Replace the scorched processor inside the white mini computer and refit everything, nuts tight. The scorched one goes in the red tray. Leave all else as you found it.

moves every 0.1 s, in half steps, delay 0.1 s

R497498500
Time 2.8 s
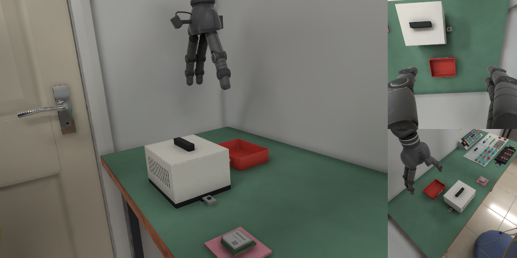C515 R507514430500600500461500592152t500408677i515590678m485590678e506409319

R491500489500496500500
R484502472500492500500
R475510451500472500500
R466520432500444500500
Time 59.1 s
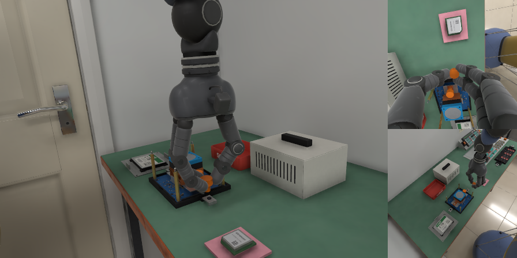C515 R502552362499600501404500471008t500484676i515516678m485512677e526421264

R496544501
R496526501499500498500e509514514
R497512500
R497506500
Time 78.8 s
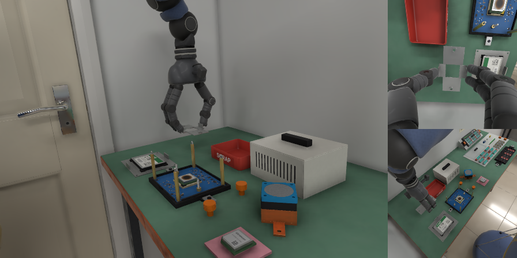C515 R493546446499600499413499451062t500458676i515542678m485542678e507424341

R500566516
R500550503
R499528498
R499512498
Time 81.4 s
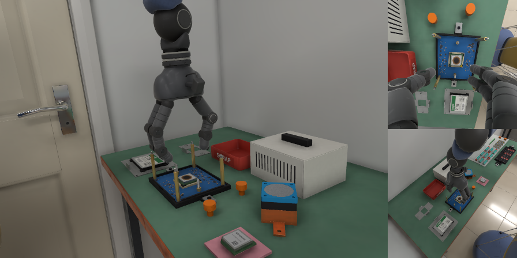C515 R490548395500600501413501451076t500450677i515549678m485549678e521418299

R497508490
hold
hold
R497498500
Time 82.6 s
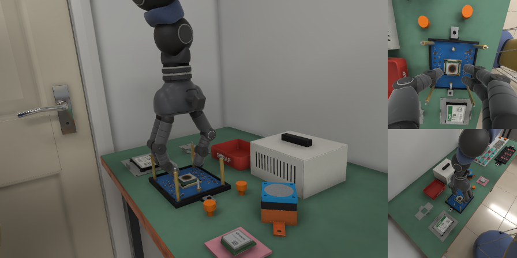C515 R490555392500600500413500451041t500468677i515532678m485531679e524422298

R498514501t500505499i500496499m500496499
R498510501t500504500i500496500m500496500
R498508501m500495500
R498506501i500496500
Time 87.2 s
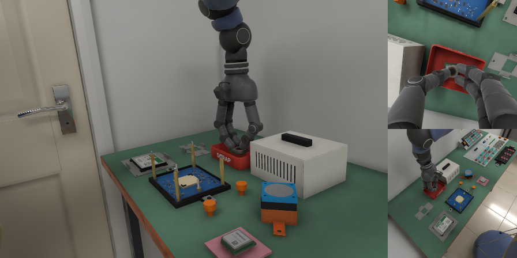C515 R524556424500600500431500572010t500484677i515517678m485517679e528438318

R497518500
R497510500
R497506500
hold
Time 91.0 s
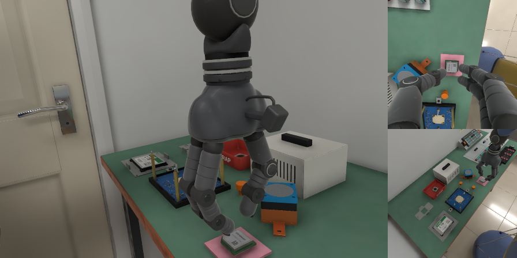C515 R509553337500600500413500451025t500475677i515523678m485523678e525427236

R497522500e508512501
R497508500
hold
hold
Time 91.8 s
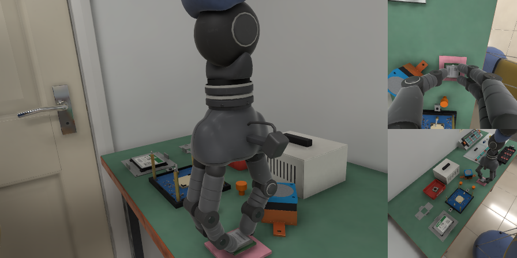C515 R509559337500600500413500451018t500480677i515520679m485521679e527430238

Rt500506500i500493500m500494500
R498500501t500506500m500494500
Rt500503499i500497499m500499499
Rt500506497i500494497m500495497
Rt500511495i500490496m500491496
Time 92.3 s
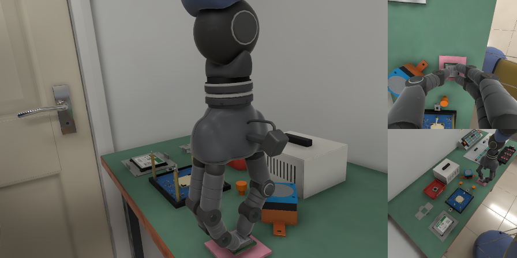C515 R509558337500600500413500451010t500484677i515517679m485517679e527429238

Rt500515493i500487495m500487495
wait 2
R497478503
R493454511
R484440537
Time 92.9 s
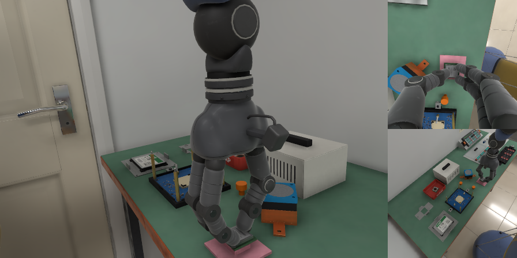C515 R509555337500600500413500451010t500484677i515517679m485517679e526429238

R474438569e488458554
R468452589e493460582
R464468598e499472592
R463480599e501482595
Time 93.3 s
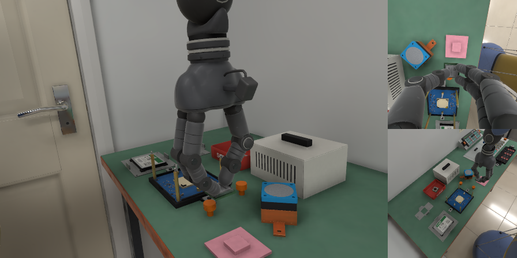C515 R504544353500600499413500451010t500484677i515517679m485517679e523420250

R461486600e501488598
R461492600e501494601
R461502600503502500500e499502605
R463520596e503512600
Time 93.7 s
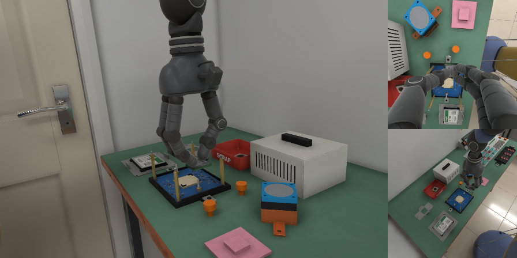C515 R495542375500600499413500451010t500484677i515517679m485517679e522415274

R467536588
R478552558
R488558526
R495540507
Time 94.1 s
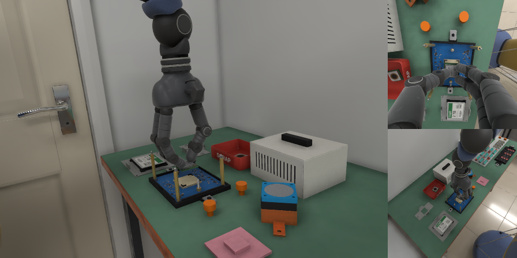C515 R489552391500600499412500452010t500484677i515517679m485517679e523420296

R497516500
R497502500
hold
hold
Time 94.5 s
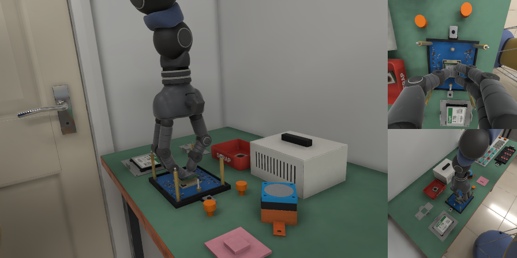C515 R489556392500600500412500452010t500484677i515517679m485517679e525423298

hold
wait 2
R498500501
R498502501
R498506501
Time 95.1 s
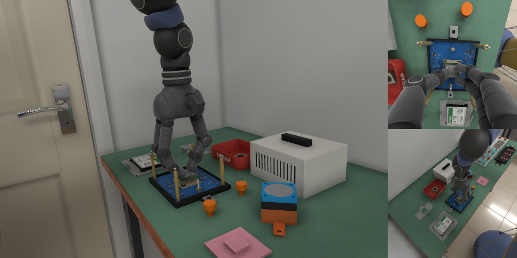C515 R489556392500600501412500452010t500484677i515517679m485517679e525424298

R496508501
R496510501
R497510500e501504507
hold
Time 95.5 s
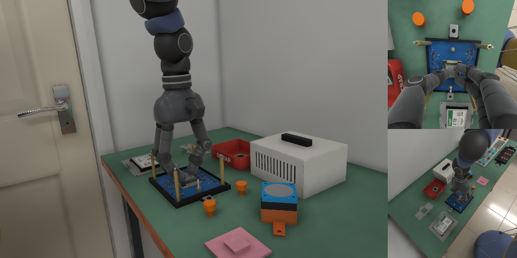C515 R489558392500600500412500452010t500484677i515517679m485517679e526425299

hold
hold
R498500501500500500500t500510495i500491496m500492496
Rt500492499i500508499m500509499
Rt500472500i500526500m500526500
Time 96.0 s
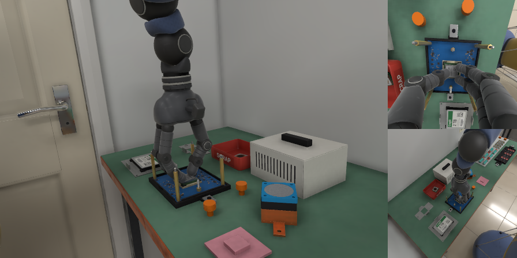C515 R489559392500600500412500452010t500484677i515517678m485517678e526424300

R497494500t500465501i500532501m500532501
R497480500t500472500i500527500m500526500
R498464507t500487499i500514499
R500448528
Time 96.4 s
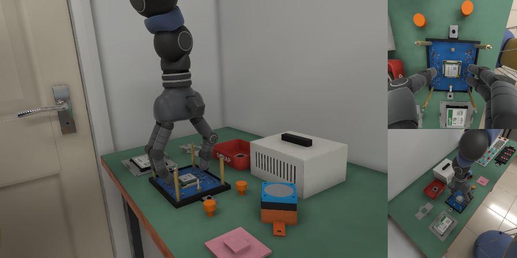C515 R489556392500600500412500452075t500450677i515547679m485547678e525424299

R501442554t500499500
R501454580e471480553
R504468596
R505480603
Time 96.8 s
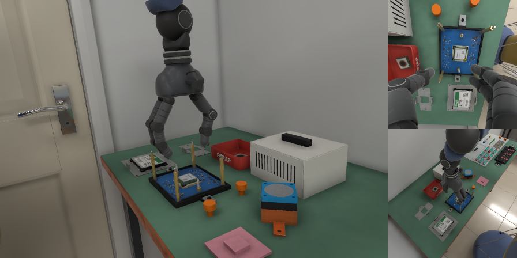C515 R490546406500600500412500452080t500448676i515550678m485551678e520418305

R504488601
R505492603502498499500e468508584
R504494601
R504496604
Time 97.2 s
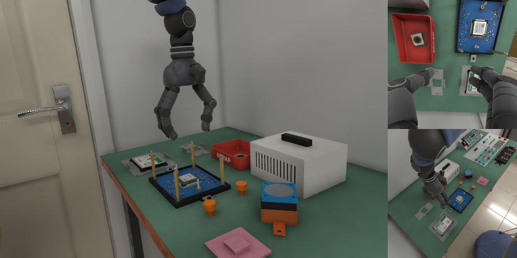C515 R492543428499600499413499451080t500448677i515550678m485551678e513419323

R504502601
R504514586
R501524564
R501518536
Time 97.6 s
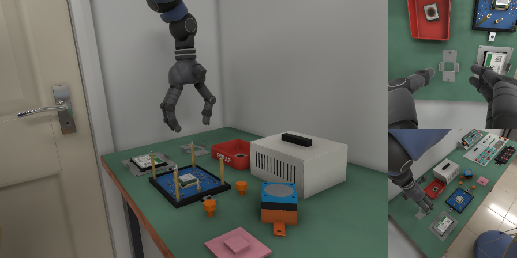C515 R493545449499600499413499451080t500448677i515550678m485551678e506424341

R499508511
hold
hold
hold
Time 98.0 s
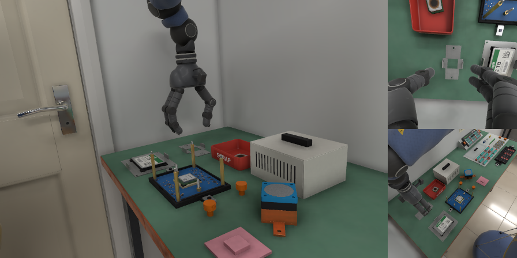C515 R493547452500600500413500451080t500448677i515550678m485551678e505426346

hold
R499516498e501508507
R499536498
R497550500
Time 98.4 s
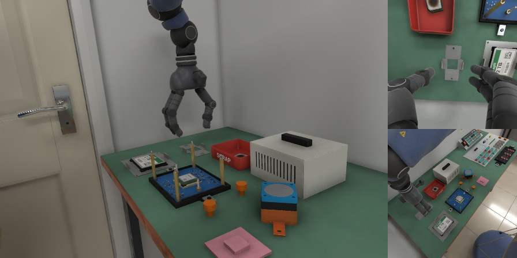C515 R493550452500600500413500451080t500448677i515550678m485551678e505427346

R498552501
R500542500
R499530498
R497516500
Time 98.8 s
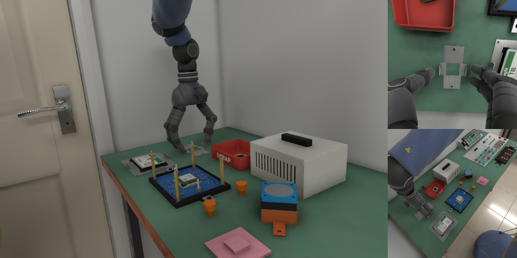C515 R493561452500600500413500451080t500448677i515550678m485551678e508433348

R497506500
hold
R499500498
hold
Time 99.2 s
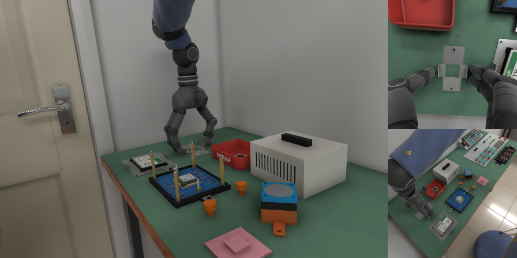C515 R493563452500600500413500451080t500448677i515550678m485551678e509435349

hold
Rt500504500i500496500m500496500
Rt500505500i500495500m500495500
Rt500505500i500495500m500495500
Rt500505500i500495500m500495500
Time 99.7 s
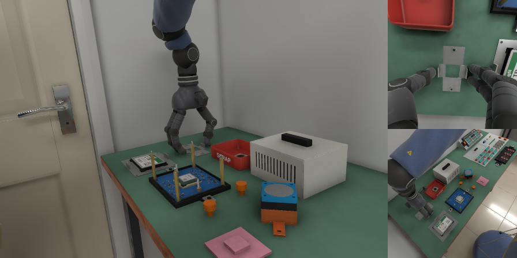C515 R493563452500600500413500451073t500452677i515547678m485547678e509435349

Rt500505500i500495500m500495500
Rt500505500i500495500m500495500
Rt500501500i500499500m500495500
Rt500503500i500498500m500498500
Rt500509498i500494499m500495499
Rt500515497i500489498m500491498
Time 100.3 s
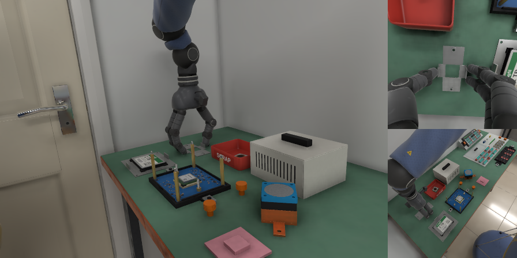C515 R493563452500600500413500451063t500457676i515543678m485542678e509435349

Rt500516497i500488498m500489498
Rt500516497i500487498m500488498
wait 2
R497474497
R498450491
R498428476e490454469
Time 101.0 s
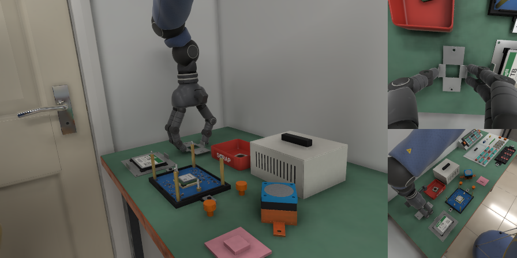C515 R493559451500600500413500451062t500458676i515542678m485542678e509434348

R495418457
R493422435
R492438418
R494454409
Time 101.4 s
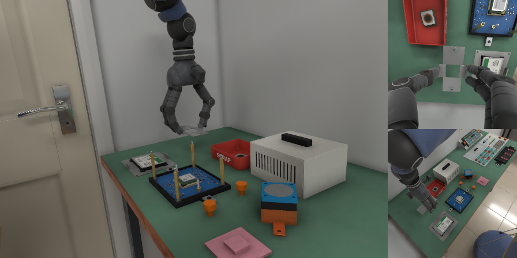C515 R492543440500600501413501451062t500458676i515542678m485542678e508422337

R493466404
R493476401e520476415
R492484400e520480415
R492496400e523492418
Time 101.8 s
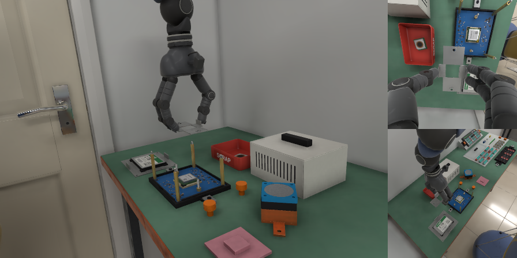C515 R491537418500600501413501451062t500458676i515542678m485542678e513415316

R492510400e525502421
R492534410e530516436
R492554425e532528457
R494566453e531536484
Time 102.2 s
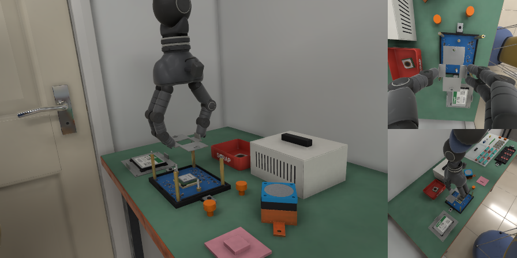C515 R490542397500600501413501451062t500458676i515542678m485542678e519415298

R496562480
R496540493
R496514498
hold
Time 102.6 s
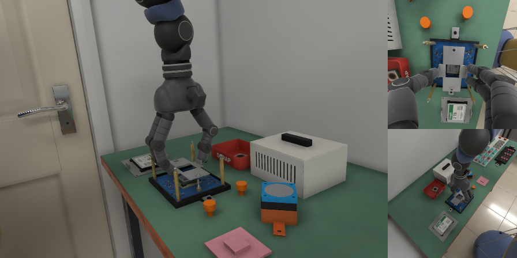C515 R490553392500600500413500451062t500458676i515542678m485542678e524421297

hold
R498498501
hold
hold
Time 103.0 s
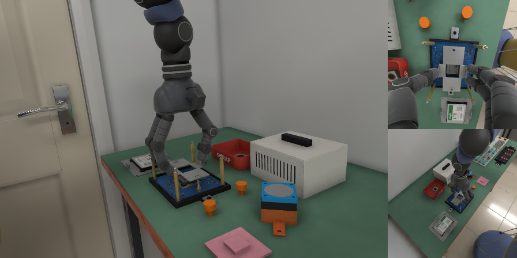C515 R490553392500600500413500451062t500458676i515542678m485542678e524422297

hold
R497502500
R498508501
R497512503
hold
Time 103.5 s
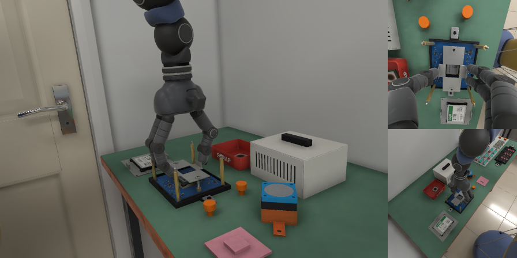C515 R490554392500600500413500451062t500458676i515542678m485542678e525423298

R497500500
hold
hold
R498508501
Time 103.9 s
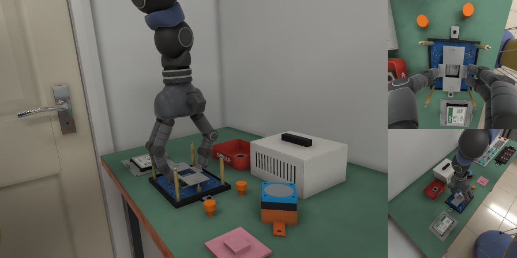C515 R490555392500600500413500451062t500458676i515542678m485542678e525423298

R498518501
R498518501
R497512503
hold
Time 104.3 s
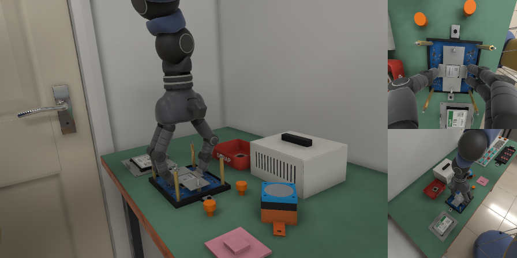C515 R490559392500600500413500451062t500458676i515542678m485542678e526425299

R497500500
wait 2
Rt500511498i500490499m500491499
R498498501t500504500i500497500m500497500
Rt500499500i500501500m500501500
R497496500t500498500i500502500m500502500
R497484500t500497500i500503500m500503500
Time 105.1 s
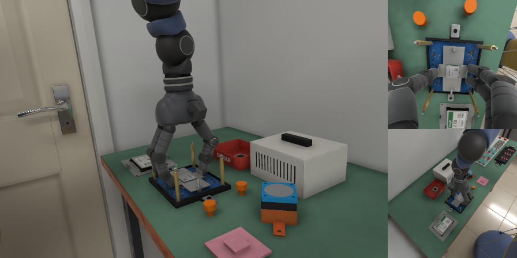C515 R490559392500600500413500451064t500457677i515543678m485543678e527426300

R498464501500502500500t500496500i500504500m500504500e487478487
R502438499t500494500i500504500m500505500
R508420491499506498500t500496500i500503500
R531428472499520498500
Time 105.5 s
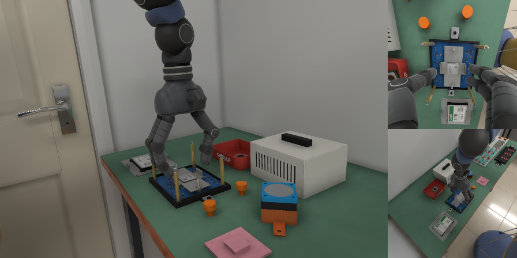C515 R490552392500600500412500452072t500452676i515547678m485547678e524421296

R554448452500534500500e501488421
R568474441498542501500e510502416
R575490434498546501500e516514416
R574502436500548500500e517522421
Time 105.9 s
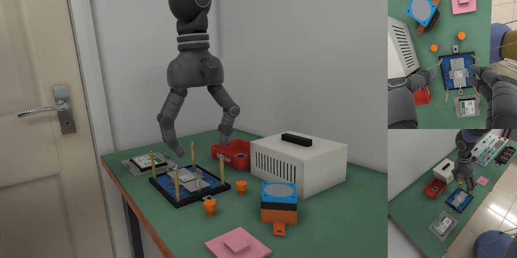C515 R501540382500600500404500473076t500450676i515548678m485549678e523417280

R574508436499548498500e515526425
R574510433499548498500e514528426
R574508436499544498500e512526430
R565508443499532498500e508522441
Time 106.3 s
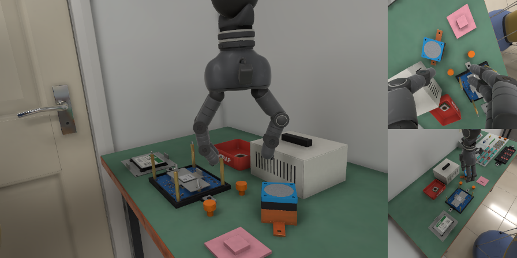C515 R519542367499600501401499510076t500450676i515548678m485549678e527422262

R548510455499518498500e505520456
R526508475499508498500
R508502494
R500500500
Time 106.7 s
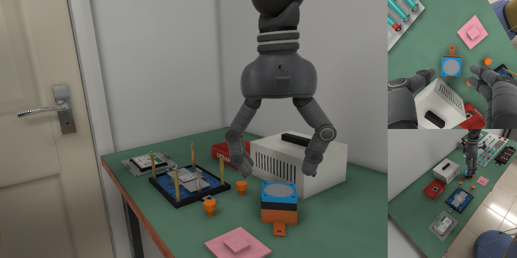C515 R530544357499600501404499527076t500450676i515548678m485549678e528426251

hold
hold
hold
R497516503t500502500i500498500m500498500
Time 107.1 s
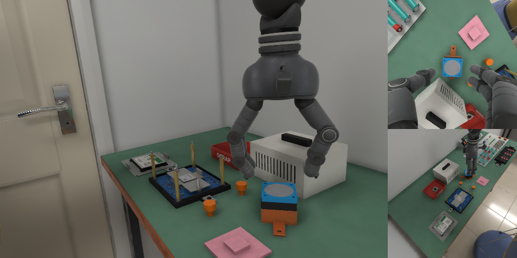C515 R531544357500600500404500527076t500450676i515548678m485549678e528426251

R497536503t500507500i500495500m500495500
R497552503t500503500i500498500m500498500
R496558501500498500500t500499500e520532512
R496548501t500498500i500501500
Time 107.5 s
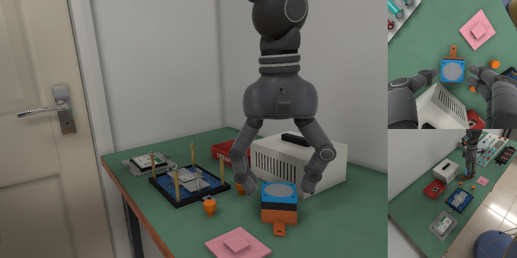C515 R531554357500600500404500527069t500454676i515545678m485546678e531431253

R497530500
R497516500
R497508500
hold
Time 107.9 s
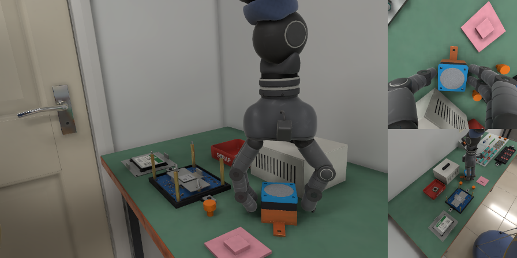C515 R531560357500600500403500526071t500452676i515546678m485546678e533435255

hold
R497498503
hold
Rt500504500i500496500m500496500
Rt500505500i500495500m500495500
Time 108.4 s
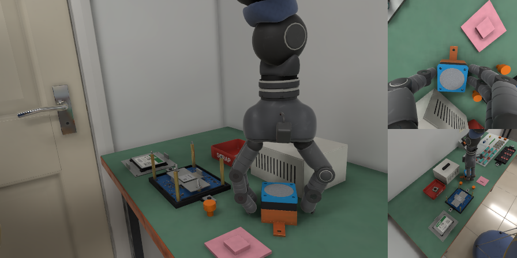C515 R531561357500600500403500526071t500453676i515546678m485546678e534435255

Rt500505500i500495500m500495500
Rt500505500i500495500m500495500
Rt500505500i500495500m500495500
Rt500505500i500495500m500495500
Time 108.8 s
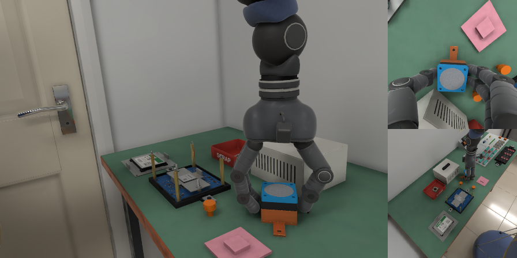C515 R531561357500600500403500526059t500459677i515540678m485540678e534435255

Rt500505500i500495500m500495500
Rt500500499i500495500m500495500
Rt500506499i500495499m500496499
Rt500520495i500486497m500486497
Rt500533489i500478493m500478493
Rt500535487i500475492m500475492
Rt500535487i500473492m500473492
hold
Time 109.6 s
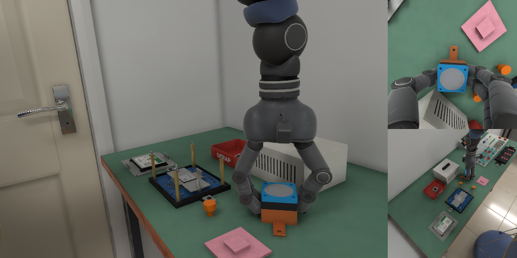C515 R531561357500600500403500526049t500464676i515536678m485535678e534435255

hold
hold
hold
R497494503
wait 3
R496472501
R494446505499496498500
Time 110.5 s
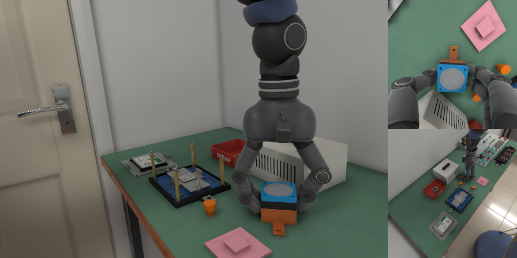C515 R531561357500600500403500526049t500464676i515536678m485535678e534435255

R480422517499484498500e474454503
R465408530500472500500e468444514
R448418544500466500500e472450529
R435440557500462500500e477460548
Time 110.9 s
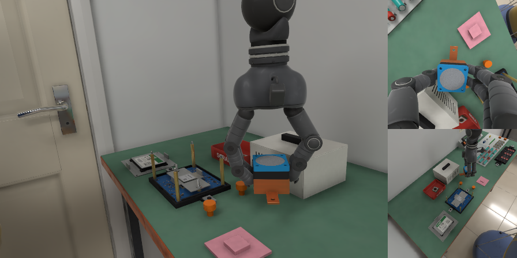C515 R527545361500600500401500514049t500464676i515536678m485535678e528425256

R425462566498460501500e483468564
R420478570498460501500e488476573
R416492571500460500500e490484576
R417504569500460500500e493490579
